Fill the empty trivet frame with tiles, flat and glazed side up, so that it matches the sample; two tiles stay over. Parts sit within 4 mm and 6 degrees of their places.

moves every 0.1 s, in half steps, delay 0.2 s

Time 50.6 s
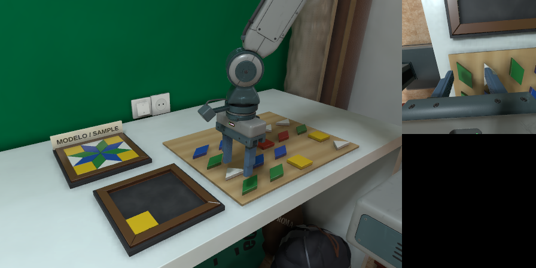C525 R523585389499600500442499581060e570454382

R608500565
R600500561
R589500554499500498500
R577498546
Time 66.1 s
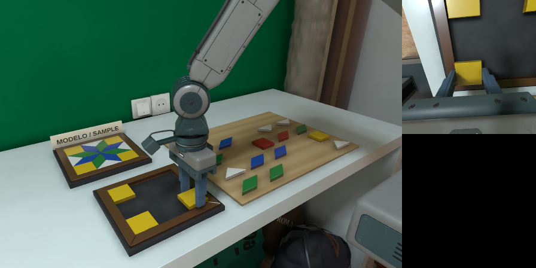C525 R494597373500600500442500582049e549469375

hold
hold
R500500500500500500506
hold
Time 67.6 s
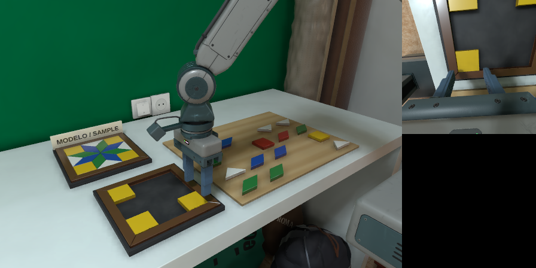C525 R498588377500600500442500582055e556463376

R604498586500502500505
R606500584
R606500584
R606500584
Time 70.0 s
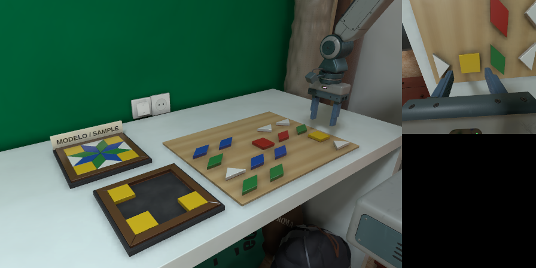C525 R597585458500600500444500583060e623458410

R498512501
R498526501500498500500
R498538501
R497544500500498500500
R496540501
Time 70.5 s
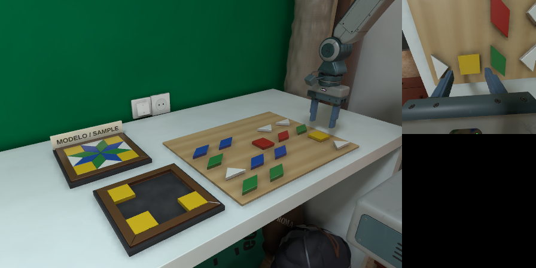C525 R597589458500600500443500582060e623461413

R500532500500498500497
R500522500
R500514500
R500506500502500499497
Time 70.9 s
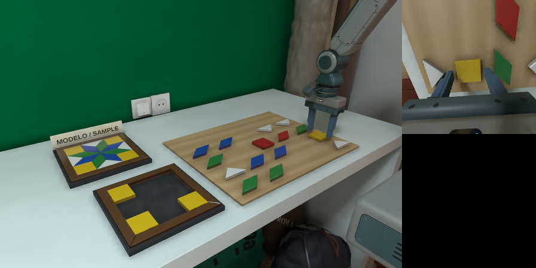C525 R597597459500600500442500582057e621465417

hold
R499498498500500500497
hold
R501500502500500500497
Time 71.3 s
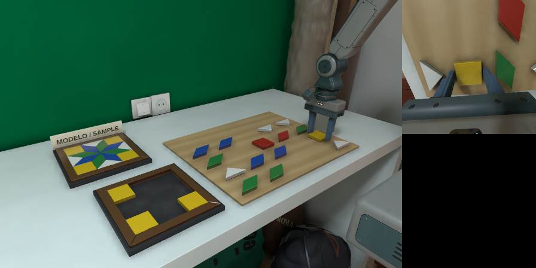C525 R597598458500600500442500582051e621465417

hold
R500500500500500500497
hold
R500494500
R499482498
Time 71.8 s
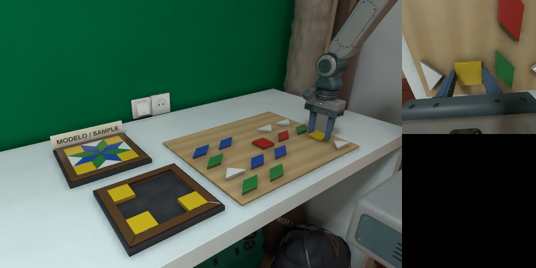C525 R597598459500600500442500582049e621465417

R483468491
R457462478
R428468465
R408480456
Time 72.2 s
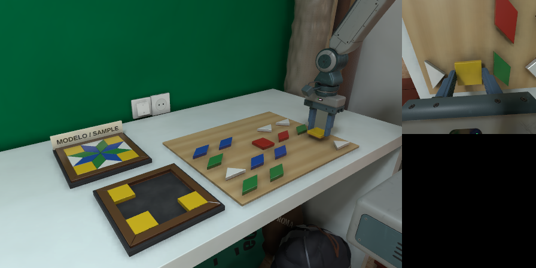C525 R594594457500600500442500582049e621463415

R399492450
R395498448
R395500448
R395500448
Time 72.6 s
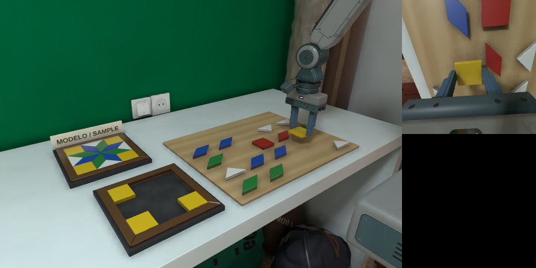C525 R572590446500600500442500582049e605459410

R395500448
R395498448
R395498448
R395500448501500502500
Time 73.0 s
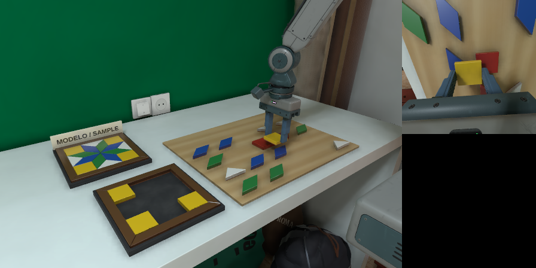C525 R549590435500600500442500582049e591459406

R395500448
R395500448
R398500449
R398500449
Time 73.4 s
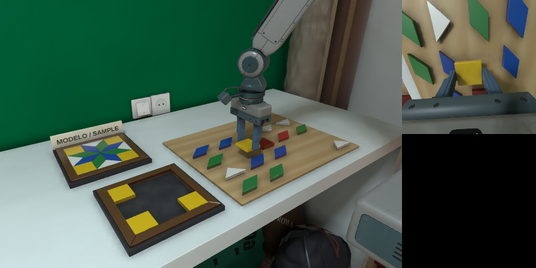C525 R529590425500600500442500582049e580461402

R395498448
R395500448
R398500449
R402500451
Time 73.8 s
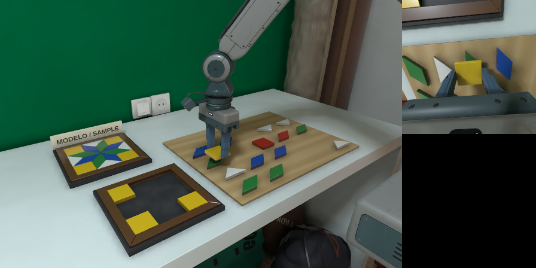C525 R504590412500600500442500582049e563468395

R411502456
R422504463
R437506469
R452510475
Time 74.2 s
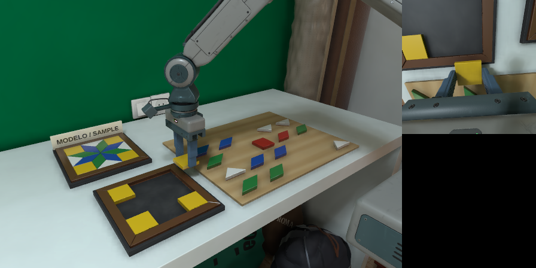C525 R485590402500600500442500582049e552476389

R466512483
R481512492
R493508498
hold
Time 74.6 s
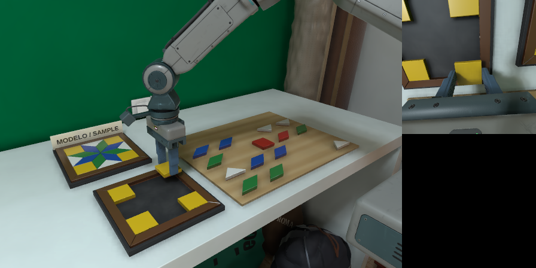C525 R477593398500600500442500582049e547481387

R500500500
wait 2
R500502500
R500506500500502500500
R500508500
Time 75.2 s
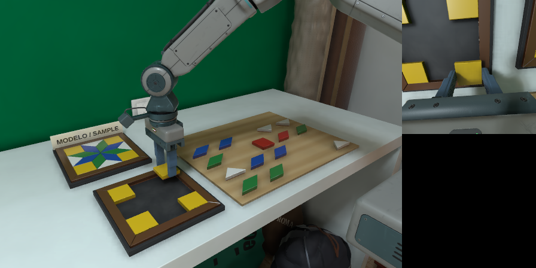C525 R477593398500600500442500582049e547482387

R500510500
R500510500
R500510500
R500508500
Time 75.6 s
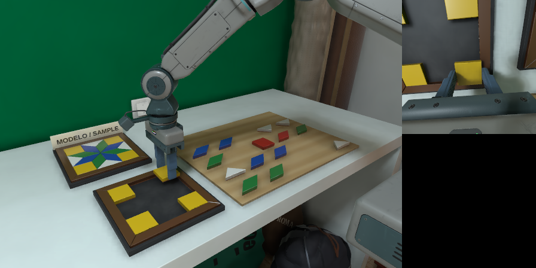C525 R477596398500600500443500582049e546483387

R500506500
hold
hold
hold
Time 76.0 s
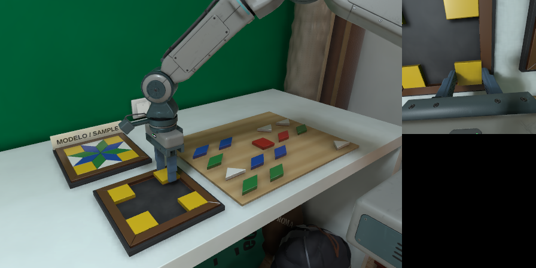C525 R477597398500600500443500582049e545484387

R500500500500500500506
hold
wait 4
R500488500
R506474501
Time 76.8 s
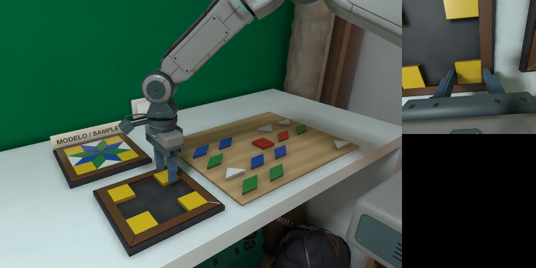C525 R477597398500600500443500582055e545484387

R522454503
R548446505500500500490
R580456510
R608474514
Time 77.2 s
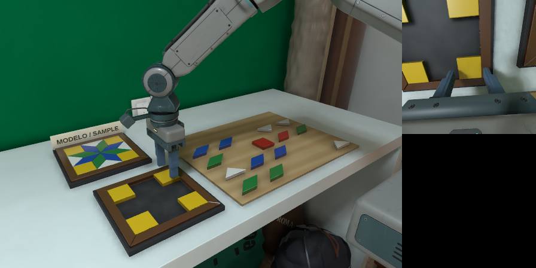C525 R479592398500600500443500582055e548480387

R614490514
R605498513
R588504511
R574506510
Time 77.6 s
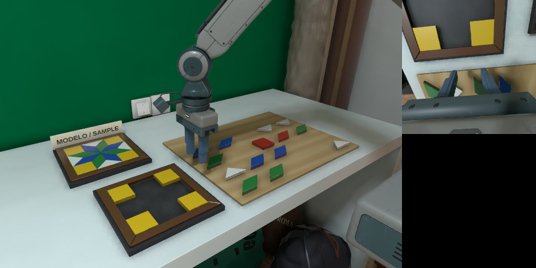C525 R502586401500600500443499582045e563463389

R559510507
R545514505
R527514502
R511512501
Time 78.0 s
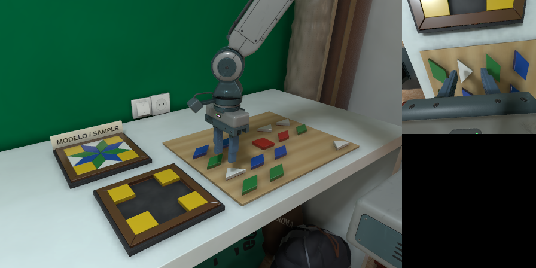C525 R515587403500600500443499582045e569459389

R504508502
hold
hold
hold
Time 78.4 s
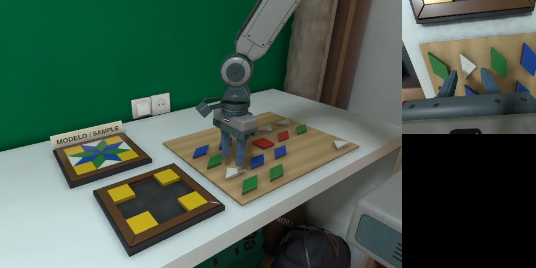C525 R519590404500600500443500582045e569460390

R499508498
R499518498
R499526498
R497530500500498500500
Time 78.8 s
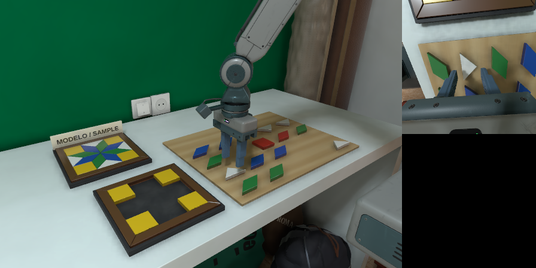C525 R519591403500600500443500582045e568461391

R499528498
R500522500500500500497
R500514500
R500508500500500500497
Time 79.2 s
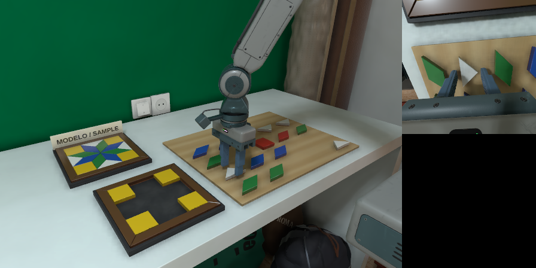C525 R519597403500600500443500582042e565464392

hold
R500500500500500500497
hold
R500500500500500500497
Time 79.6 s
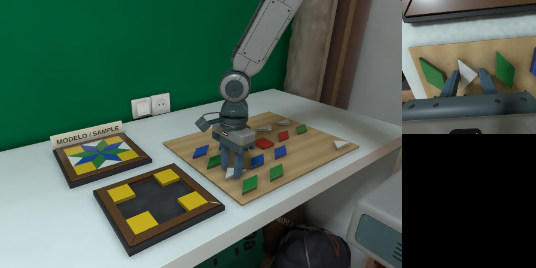C525 R519598403500600500443500582036e564465392

hold
R502500499500500500497
R502498499
R500488500
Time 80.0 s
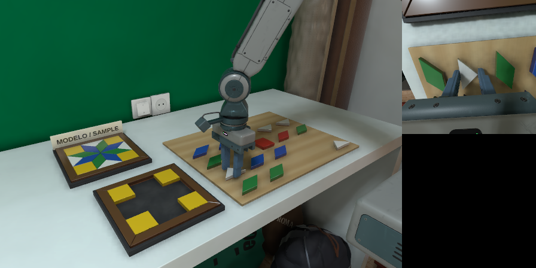C525 R519598403500600500443500582034e564465392

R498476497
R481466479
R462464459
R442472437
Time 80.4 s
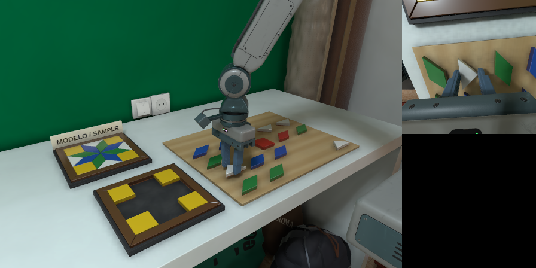C525 R517594402500600500443500582034e565462390

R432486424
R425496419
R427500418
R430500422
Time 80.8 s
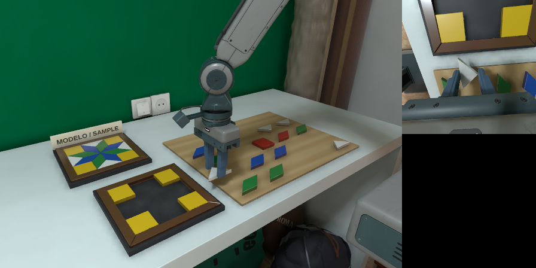C525 R504590386501600500443500582035e558463381

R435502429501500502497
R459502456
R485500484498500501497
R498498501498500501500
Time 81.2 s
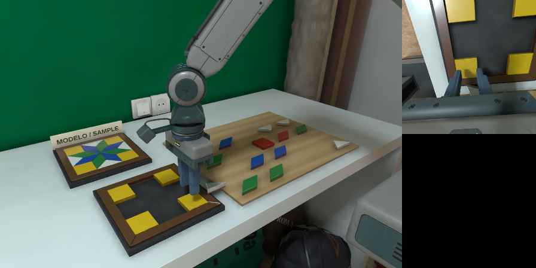C525 R491590372500600501443500582028e550467373

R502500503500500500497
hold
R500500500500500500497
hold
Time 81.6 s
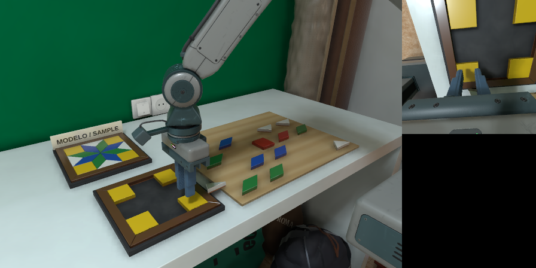C525 R491590372500600500443500582022e550467373

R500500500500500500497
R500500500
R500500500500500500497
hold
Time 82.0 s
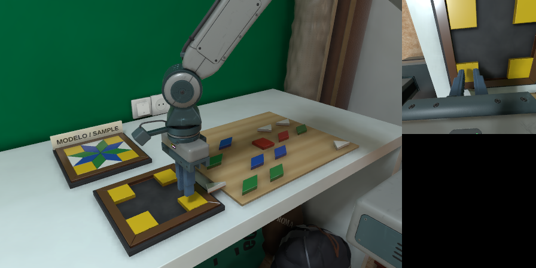C525 R491590372500600500443500582016e550467373

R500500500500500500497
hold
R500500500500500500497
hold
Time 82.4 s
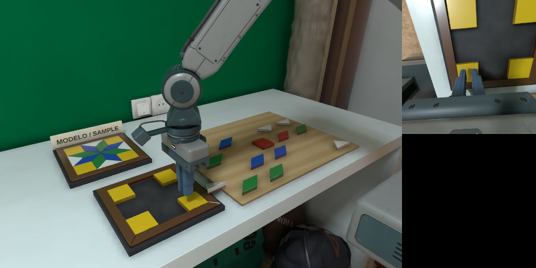C525 R491590372500600500443500582010e550467373

R501498502500500500539
R502490503
R506480508
R521482527493496498500
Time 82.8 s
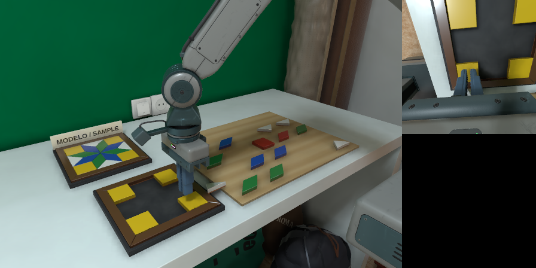C525 R491590372500600500443500582037e551467373

R535490547483490495500
R540496553471482492500
R539498546463476492500
R536502538461476493500
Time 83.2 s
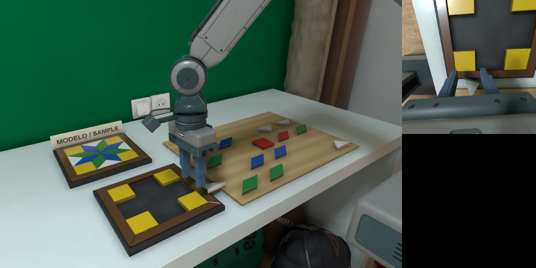C525 R497587380504599489437511577043e557467385

R532506533468480495500
R527512530478486497500
R521518527486492498500
R514518517492496499500
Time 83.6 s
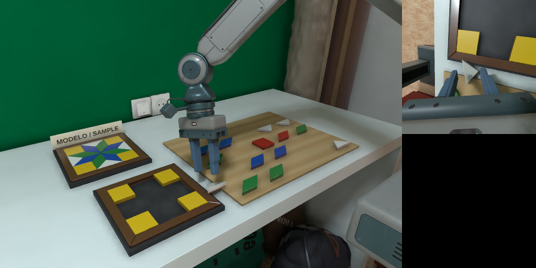C525 R503588387510595469428529563043e562473399

R506516508
hold
hold
R500500500
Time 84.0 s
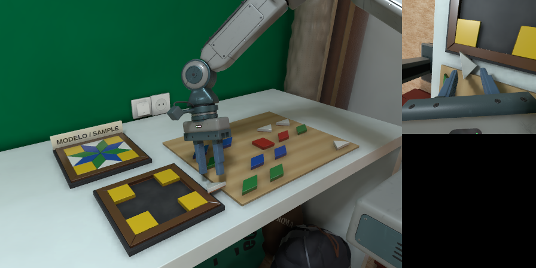C525 R505591390512593464426532559043e564478405

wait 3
R500508497501500502500
R502516493
R503520490501498502500
R501520492
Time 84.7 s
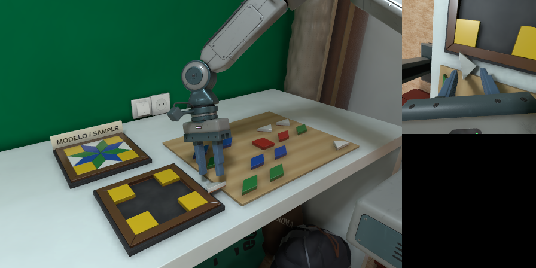C525 R505592390511593465426531560043e564479405

R502518493
R502516496
R502510496
R500506497
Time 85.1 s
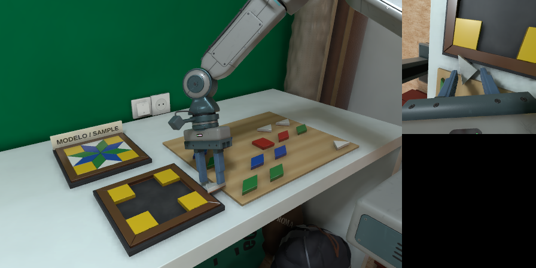C525 R506597388511593465425531559043e562481405

hold
hold
R500500500501500502497
hold
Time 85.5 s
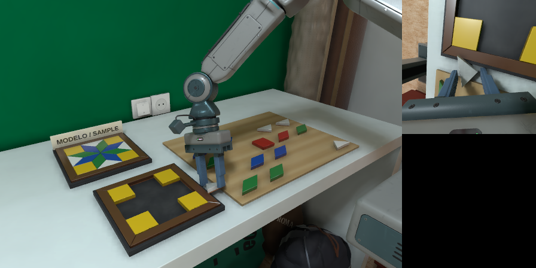C525 R506598388511593465425531559043e562481405

R500498500500500500497
R500498500500500500497
R500500500500500500497
R500500500500500500497
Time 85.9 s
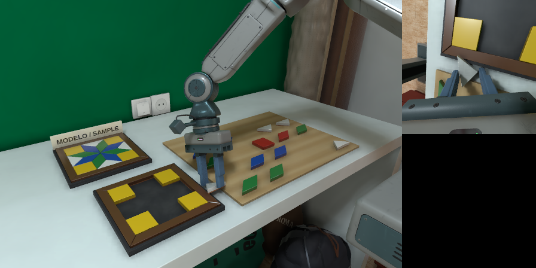C525 R506598388511593466425530559037e562481405

R500500500500500500497
R500500500500500500497
hold
R500500500500500500497
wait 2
R500490500
R499476498
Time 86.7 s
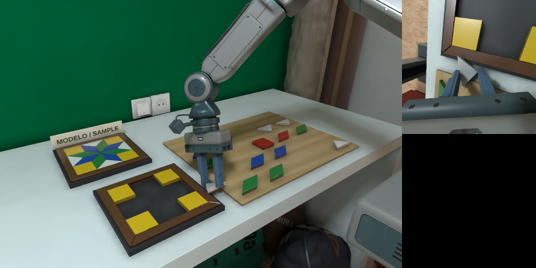C525 R506598388511593466425530559034e562481405

R493454488
R480442475503502500500
R458450454514510502500
R440466435528520503500
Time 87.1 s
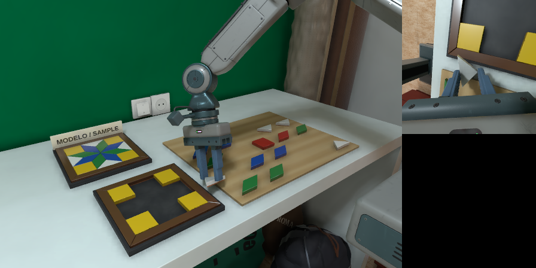C525 R504589385510594467426529560034e563475402

R434486430538526506500
R439500436541528506500
R448514447533524507500
R457522455523518507500
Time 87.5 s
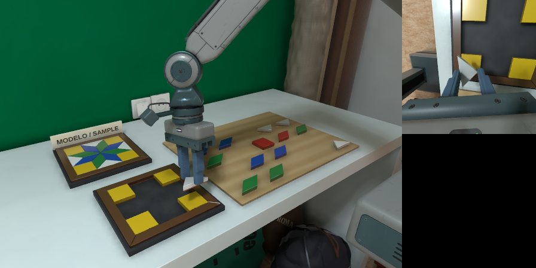C525 R491586371504599489437511577034e553467381

R472528471
R483530482504502502500
R494526492
R499516496
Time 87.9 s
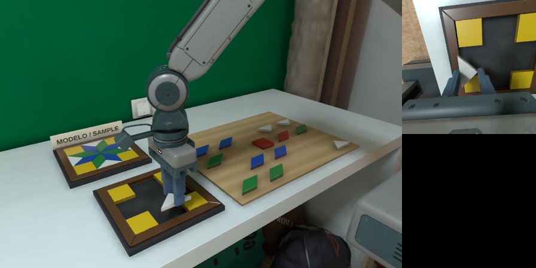C525 R484591364500600500443500582034e546470369

R500508497
R500502500
hold
hold
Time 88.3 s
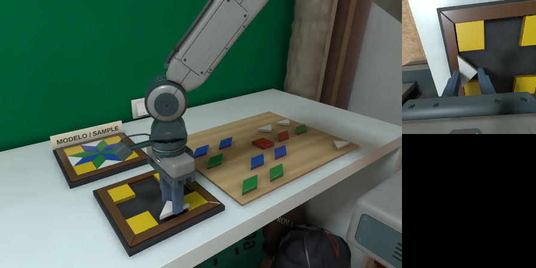C525 R484594364500600500443500582034e545472369

R500500500
R500504500
R500508500
R498510501
R498508501
